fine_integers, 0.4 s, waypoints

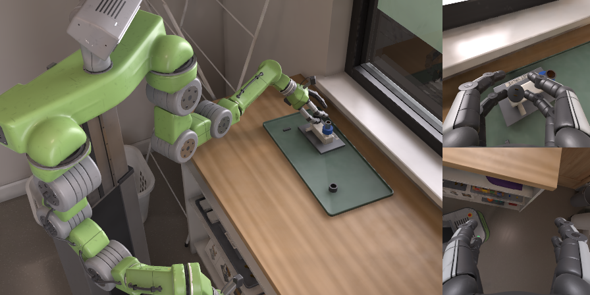R 490 -134 138, 26 34 -90, 93 -34 14, 126, tips 18 -74 147, 18 74 147, -18 74 147, -18 -74 147. L 270 750 94, 62 38 -69, 52 -85 -1, 36, tips 18 26 147, 18 -26 147, -18 -21 144, -18 21 144. Base. Camera 918 -756 1391, -44 60 -67, 83 56 -4
48963,-13407,13809,-23869,-17213,-6343,12610,1842,-7383,14668,1842,7365,14673,-1842,7365,14673,-1842,-7365,14673,26955,74999,9432,-25991,-7261,-11202,3575,1833,2599,14655,1842,-2576,14679,-1842,-2114,14418,-1842,2058,14448,0,0,0

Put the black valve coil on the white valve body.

48958,-13414,13808,-23868,-17210,-6364,12610,1842,-7381,14669,1842,7362,14674,-1842,7362,14675,-1842,-7362,14675,26965,74998,11277,-26014,-7267,-11198,3591,1833,2582,14653,1842,-2618,14673,-1842,-2135,14589,-1842,2112,14574,8,0,-2
